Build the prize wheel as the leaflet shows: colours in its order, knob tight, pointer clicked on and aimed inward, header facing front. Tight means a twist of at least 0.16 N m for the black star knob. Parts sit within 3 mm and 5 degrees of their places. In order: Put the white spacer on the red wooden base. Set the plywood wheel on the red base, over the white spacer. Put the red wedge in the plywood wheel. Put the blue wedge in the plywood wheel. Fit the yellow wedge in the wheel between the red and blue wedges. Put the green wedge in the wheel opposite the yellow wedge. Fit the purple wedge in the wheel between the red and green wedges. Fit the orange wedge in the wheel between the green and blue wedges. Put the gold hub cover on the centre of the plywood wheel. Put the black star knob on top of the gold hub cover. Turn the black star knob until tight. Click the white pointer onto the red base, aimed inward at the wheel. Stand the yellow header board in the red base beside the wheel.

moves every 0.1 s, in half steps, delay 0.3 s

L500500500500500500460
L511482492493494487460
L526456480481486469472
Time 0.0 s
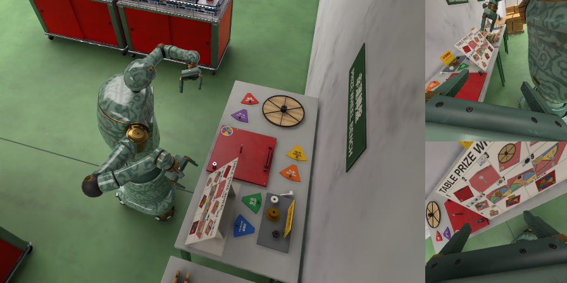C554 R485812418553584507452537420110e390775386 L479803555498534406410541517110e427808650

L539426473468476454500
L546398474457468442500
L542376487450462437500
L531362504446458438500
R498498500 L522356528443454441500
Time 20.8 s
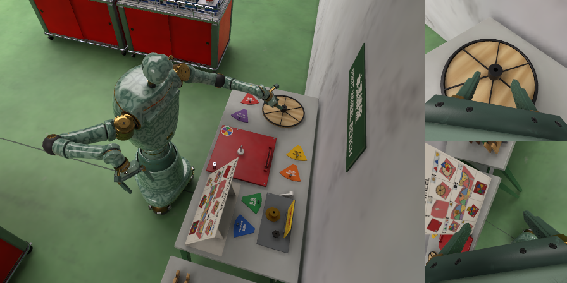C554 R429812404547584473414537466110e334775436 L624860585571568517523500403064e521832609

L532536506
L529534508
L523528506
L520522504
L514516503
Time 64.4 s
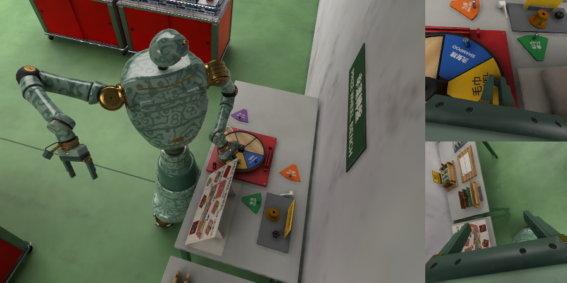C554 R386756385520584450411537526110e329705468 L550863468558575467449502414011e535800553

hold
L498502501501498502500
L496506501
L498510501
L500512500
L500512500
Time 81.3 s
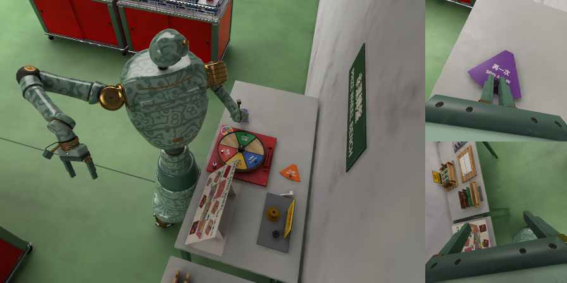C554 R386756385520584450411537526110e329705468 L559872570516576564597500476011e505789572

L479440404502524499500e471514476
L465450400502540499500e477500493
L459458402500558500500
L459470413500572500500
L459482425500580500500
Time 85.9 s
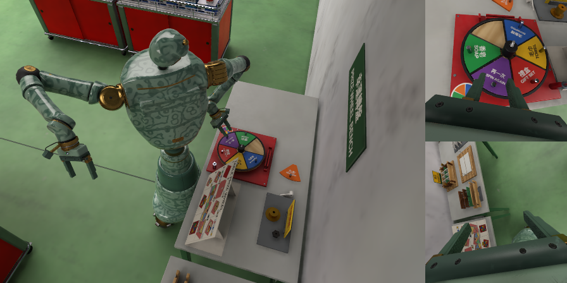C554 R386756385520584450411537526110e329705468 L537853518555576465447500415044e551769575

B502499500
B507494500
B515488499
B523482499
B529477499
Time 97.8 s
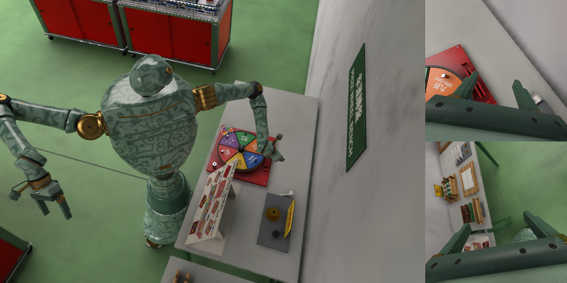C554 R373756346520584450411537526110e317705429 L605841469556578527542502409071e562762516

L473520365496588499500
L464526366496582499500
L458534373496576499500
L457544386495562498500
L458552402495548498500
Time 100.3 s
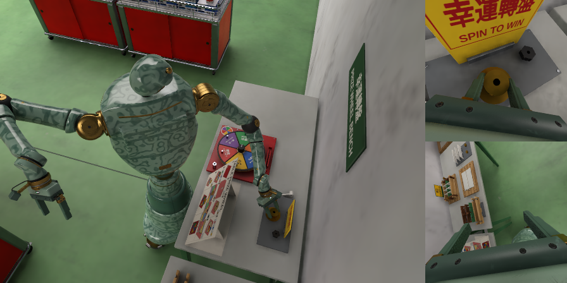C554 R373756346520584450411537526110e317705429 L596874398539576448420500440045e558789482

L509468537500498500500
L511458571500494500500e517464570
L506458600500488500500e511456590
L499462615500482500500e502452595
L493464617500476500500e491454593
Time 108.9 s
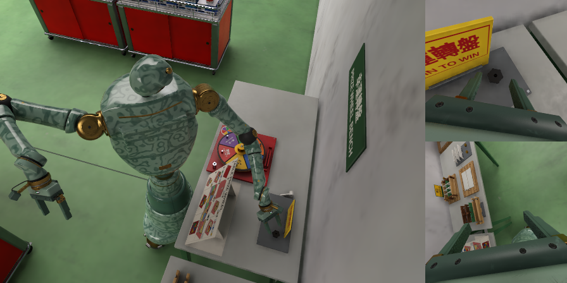C554 R373756346520584450411537526110e317705430 L593868375538576447419499441057e554793466

L506514494
L501508497500500500465
L502502499
L502502499
L502502499
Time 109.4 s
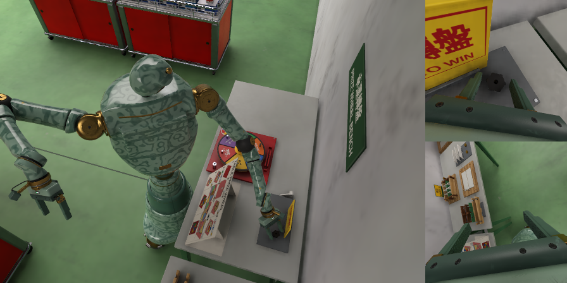C554 R373756346520584450411537527110e317705430 L595875371538576447419499442057e551793456

hold
hold
hold
L505482515500504500500
L510460535500508500500
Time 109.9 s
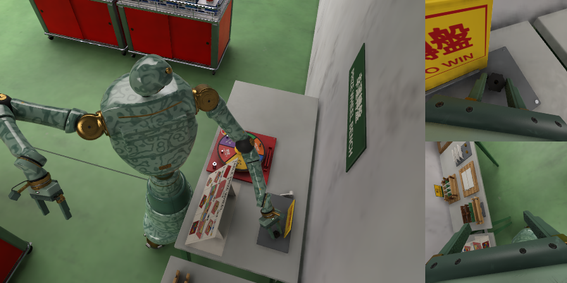C554 R373756346520584450411537526110e317705430 L596875371538576447419499441038e551793455

L510448569500516500500
L502450601500520500500
L493456622501518502500
L484462627501514502500e535436626
L478466627e517440619
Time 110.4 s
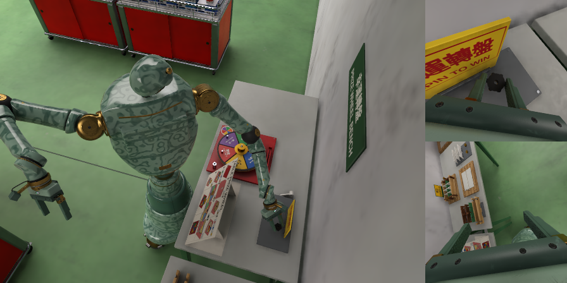C554 R373756346520584450411537526110e317705430 L598867381534575444415500448038e558789467

L473470625499500503500e502444612
L468474624499490503500
L466476625500482500500
L466478623499472498500
L464480624499462498500e418498608
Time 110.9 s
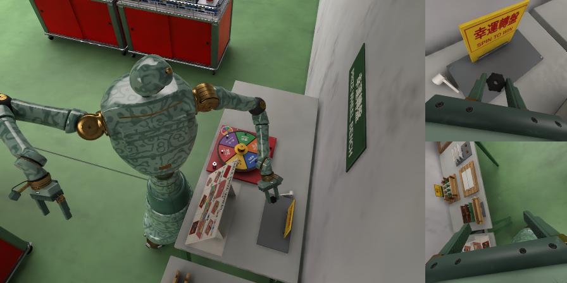C554 R373756346520584450411537526110e317705429 L593858414530576442412499453038e565774499

L463480626500452500500e388514608
L461480629501442497500e366522599
L458484632501428497500e344534580
L455486629501418497500e331542555
L453488623501412497500e325550527
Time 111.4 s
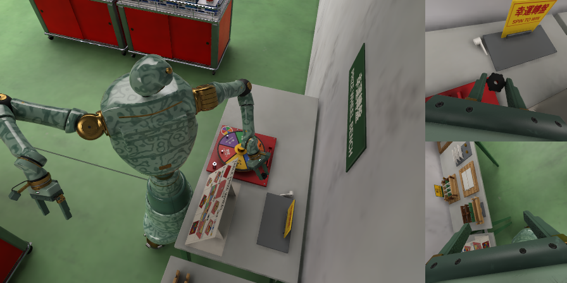C554 R373756346520584450411537526110e317705430 L583853447546576455431499427038e549769527

L451490618502408499500e327554497
L452492609502406499500
L452494598502406499500
L455498582502414499500
L459500568502424499500
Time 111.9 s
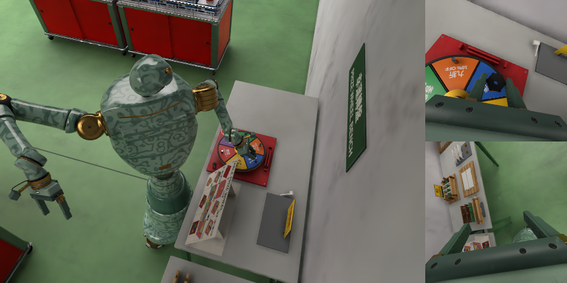C554 R373756346520584450411537526110e317705430 L571850480565576500500500400038e507779539

L463502552502438499500
L469506539502454499500
L480504522502474499500
hold
hold
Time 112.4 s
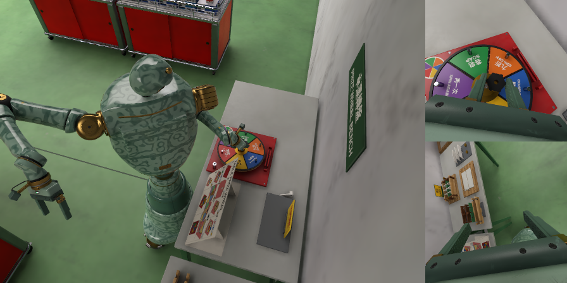C554 R373756346520584450411537527110e317705430 L560850498551576540562500422038e479792523

hold
hold
L496508499
L493516498
L494518500
L497516499
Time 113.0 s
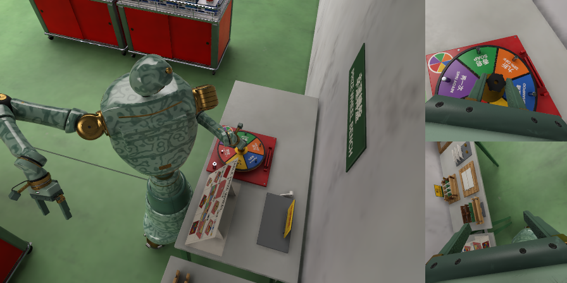C554 R373756346520584450411537526110e317705429 L558850500548575545568500426038e476794519

L500512500
L502510499
L500506500
L501504502
hold
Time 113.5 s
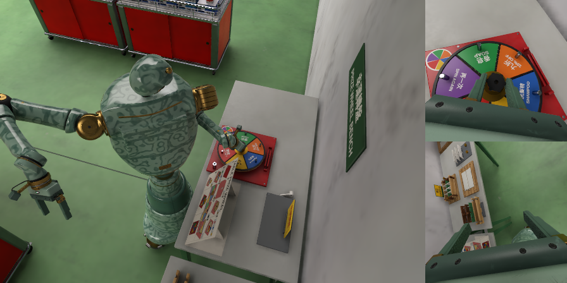C554 R373756346520584450411537526110e317705429 L557855499548575545568500426038e476794519

hold
L500500500
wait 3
L501500502500500500520
L503502501
L503504501
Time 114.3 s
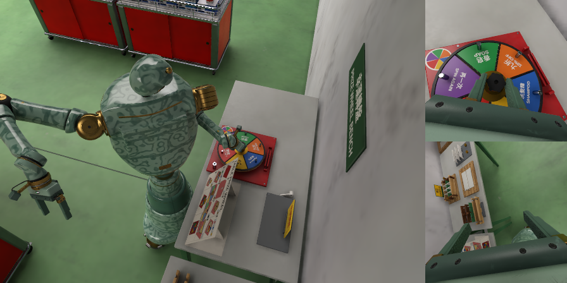C554 R373756346520584450411537526110e317705429 L557855499548575545568500426038e476794519

hold
L501500502
L503498503
L503500503494500506500
L497504499477500525500
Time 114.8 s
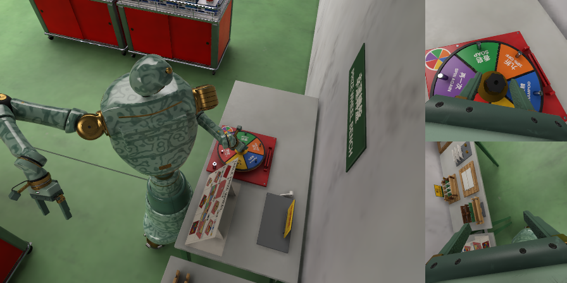C554 R373756346520584450411537526110e317705429 L557856500548575545568500426058e477794519

L494508496462500543500
L494508496453500553500
L497504497451500554500
L497500497456500548500
L499498496466500536500
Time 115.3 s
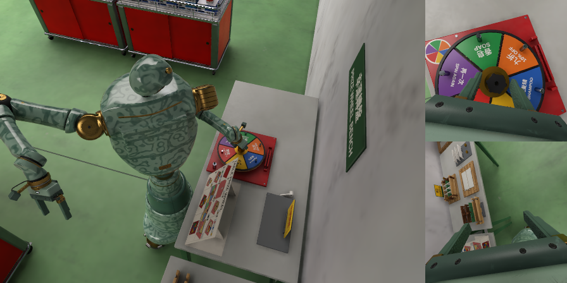C554 R373756346520584450411537526110e317705429 L557857499530591529568501426058e480793522

L499498498481498519500
hold
hold
hold
L497498497502472499500
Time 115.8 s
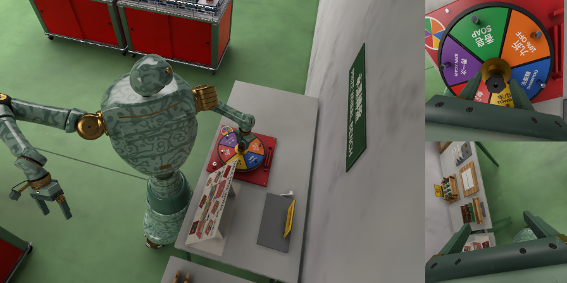C554 R373756346520584450411537526110e317705429 L556857499500600500568500427058e492790530

L496498495502442499500e485520476
L499498496502416499500
L501498497502398499500e481532458
L502498499500388500500
L500500500499386498500e479534448
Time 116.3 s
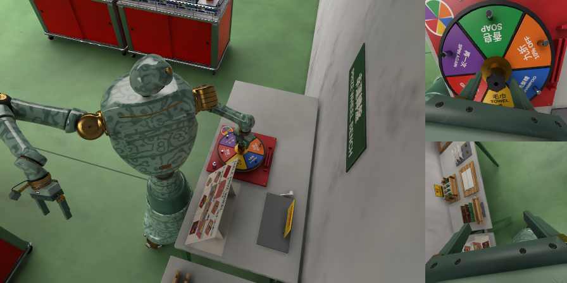C554 R373756346520584450411537526110e317705429 L556857498500600500586500449058e491791528

L500500500502386499500
L502500499500386500500e486532443
L502500499500386500500e491520458
L500500500500386500500e496510476
L500500500502386499500e498504490
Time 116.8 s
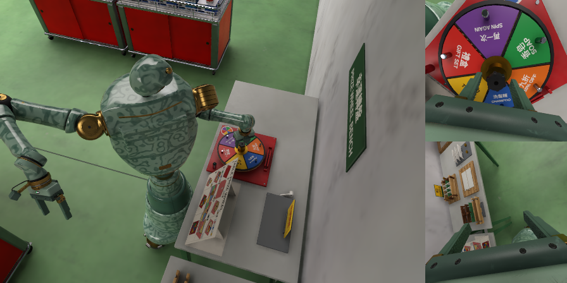C554 R373756346520584450411537527110e317705430 L556856498500600501589500547058e486800516

L500500500500390500500e501500502
L500500500500404500500e500500500
L501498502500424500467e501498508
L500500500500452500500
L500500500500476500500
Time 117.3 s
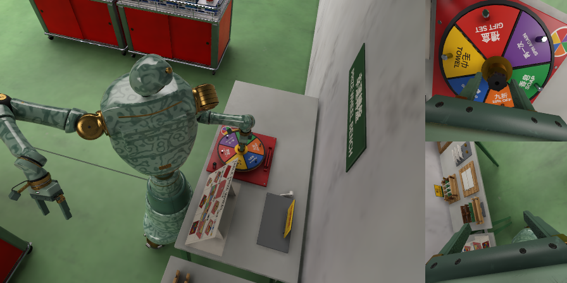C554 R373756346520584450411537526110e317705429 L556857498500600501506499600058e484803510

hold
hold
hold
hold
L499500498500530500500
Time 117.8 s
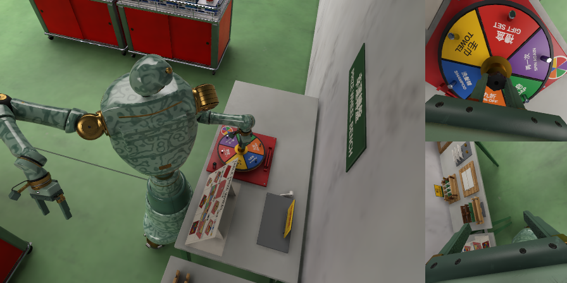C554 R373756346520584450411537526110e317705430 L556856498500600501475499597034e485803510

L499500498500562500500
L499500498498592501500
L499500498498612501500
L499500498500620500500
L497500499501620502500e520466548
L498500501501620502500
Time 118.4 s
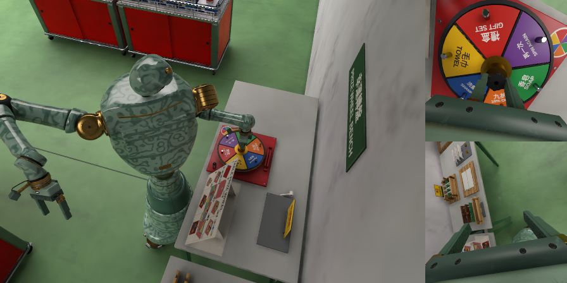C554 R373756346520584450411537526110e317705430 L556856498500600501525499597034e486800516

L498500501501620502500e526466542
L498500501501620502500
L498502501501620502500e531464538
L499502503501620504500e534466535
L499502503501620504500e523478522
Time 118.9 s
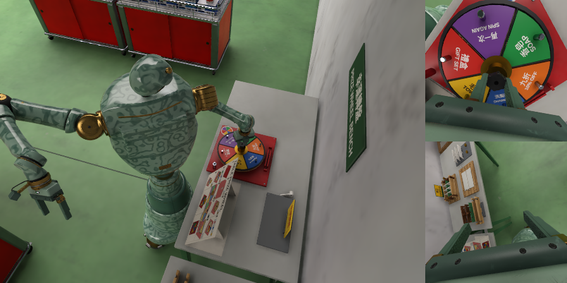C554 R373756346520584450411537526110e317705429 L556856498501600501598499520034e491790529

L501502502503620501500e517486511
L501502502503620501500e507496502
L501502502503620501500e504502499
L501502502503620501500e504502499
L502502499503622501500e501506496
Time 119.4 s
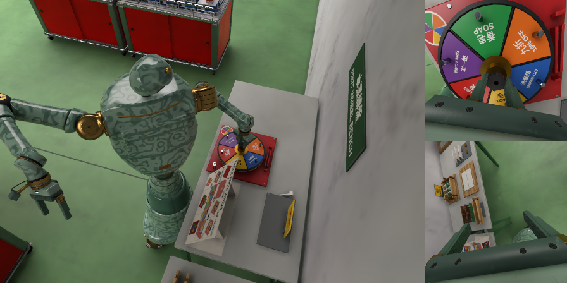C554 R372756346520584450411537526110e317705429 L556856498501600500562499422034e497783537

L502502499503620501500e510498503
L502502499503600501500
L502502499502580499516
L502502499502550499500e514486510
L500502500502520499500
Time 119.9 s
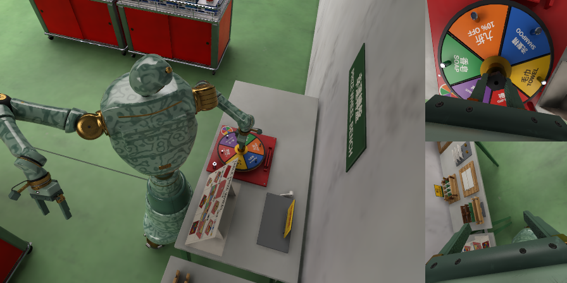C554 R372756346520584450411537526110e317705429 L556856498500600500460500408034e498782537

L501502497502480499500
L501500497502444499500e484522485
L501500497502410499500
L502500499502388499500e469538468
L502500499502382499500
